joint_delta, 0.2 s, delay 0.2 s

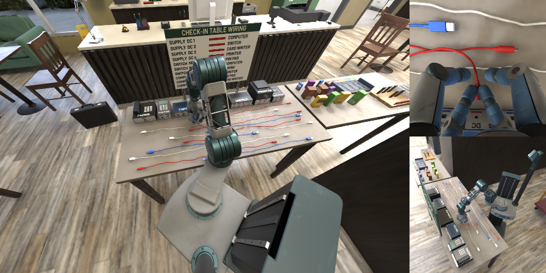R joints 79 -44 30 103 0 50 -41, 405 -382 46, -4 3 -100, 99 10 -4, 23, tips 0 -29 158, 29 0 158, 0 14 159, -14 0 159. Torso joints 578. Base. Head -54 54. Camera -17 103 720, 35 -48 -81, -81 -59 0

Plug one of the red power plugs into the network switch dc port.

R488518523472498504518485t500499501i500500501m500488494r512500494 B500500500
